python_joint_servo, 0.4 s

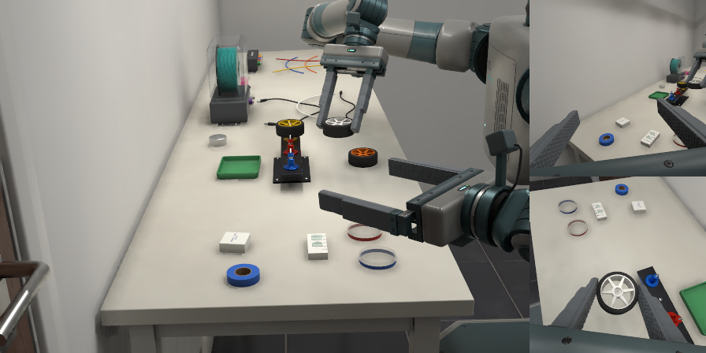R joints 94 30 -69 136 -97 77 47, 451 29 127, 28 54 -80, 88 -47 0, 64. L joints -1 51 56 107 -59 83 -34, 452 524 197, 68 -73 -7, -73 -69 4, 128. Torso joints 493. Camera 543 1374 545, 4 -93 -36, -100 -3 -5
right.servo_j([1.639, 0.527, -1.200, 2.381, -1.700, 1.348, 0.818])
right.gripper.move(0.064)
left.servo_j([-0.015, 0.899, 0.981, 1.869, -1.022, 1.446, -0.586])
left.gripper.move(0.128)
torso.move(0.493)

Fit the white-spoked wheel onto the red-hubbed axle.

right.servo_j([1.606, 0.658, -1.212, 2.277, -1.766, 1.390, 0.807])
right.gripper.move(0.054)
left.servo_j([-0.015, 0.899, 0.982, 1.868, -1.022, 1.447, -0.587])
